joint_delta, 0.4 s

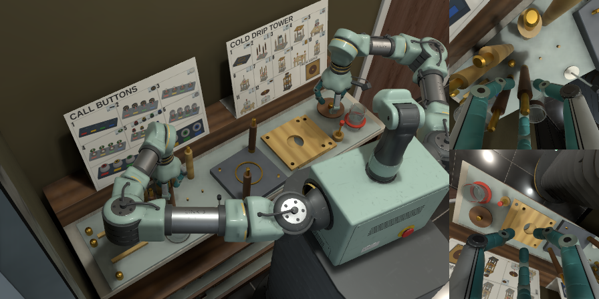R joints 89 38 -71 119 -132 135 113, 418 -159 247, 0 0 -100, -14 99 0, 36, tips 0 -26 146, 23 13 146, -23 13 147. L joints 108 73 -116 115 -118 96 -73, 399 404 140, 0 0 -100, 9 -100 0, 36, tips 0 26 146, 23 -13 147, -22 -13 146. Torso joints 332. Base. Camera -392 571 1345, 56 -25 -79, -41 -91 0

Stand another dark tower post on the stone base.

R500500500500500500500499t500500500i500500500m500500500 L500500500500500500500470t500488497i486508495m514508496 B500500500
